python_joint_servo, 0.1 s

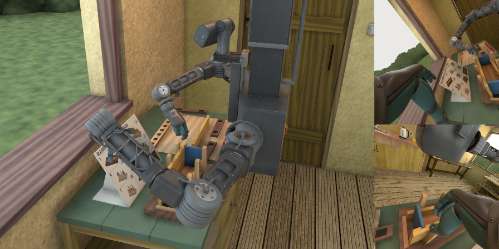R joints 98 52 -107 108 131 -85 -84, 372 -186 220, -14 -12 -98, -72 69 2, 25, tips 15 27 124, 23 67 126, 6 67 125, -10 40 66. L joints 96 85 -74 107 128 -68 -37, 470 328 433, 13 -23 -96, -48 84 -26, 96, tips 15 12 123, 21 -106 124, 4 -106 125, -13 -107 122. Torso joints 398. Base. Camera -97 1332 1104, 25 -85 -46, -96 -28 0
right.servo_j([1.715, 0.913, -1.862, 1.884, 2.287, -1.476, -1.466])
right.gripper.move(0.025)
right.move_thumb(0.015, 0.027, 0.124)
right.move_index(0.023, 0.067, 0.126)
right.move_middle(0.006, 0.067, 0.125)
right.move_ring(-0.010, 0.040, 0.066)
left.servo_j([1.674, 1.490, -1.288, 1.874, 2.234, -1.186, -0.648])
left.gripper.move(0.096)
left.move_thumb(0.015, 0.012, 0.123)
left.move_index(0.021, -0.106, 0.124)
left.move_middle(0.004, -0.106, 0.125)
left.move_ring(-0.013, -0.107, 0.122)
torso.move(0.398)
base.move(0.000, 0.000, 0.000)

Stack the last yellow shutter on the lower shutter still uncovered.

right.servo_j([1.758, 1.106, -1.917, 1.936, 2.275, -1.387, -1.359])
right.move_thumb(0.015, 0.026, 0.124)
right.move_ring(-0.010, 0.041, 0.065)
left.servo_j([1.677, 1.488, -1.286, 1.871, 2.233, -1.192, -0.644])
torso.move(0.395)
